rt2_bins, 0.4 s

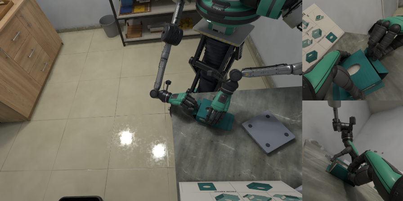R 415 121 48, -21 83 -52, -13 50 85, 3, tips 16 33 124, 23 51 125, 6 52 124, -10 41 61, -22 40 55. L 394 203 38, 9 -12 -99, -98 -21 -6, 96, tips 16 20 119, 21 -110 122, 4 -107 125, -12 -106 122, -28 -106 101. Base. Camera 854 318 834, -35 -43 -83, -65 75 -12

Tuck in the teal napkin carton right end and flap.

0 128 133 129 128 128 129 254 128 128 128 128 128 128 128 128 128 128 128 128 128 128 128 128 128 128 128 128 128 0 128 128 128 128 128 128 128 128 128 128 128 128 128 128 128 128 128 128
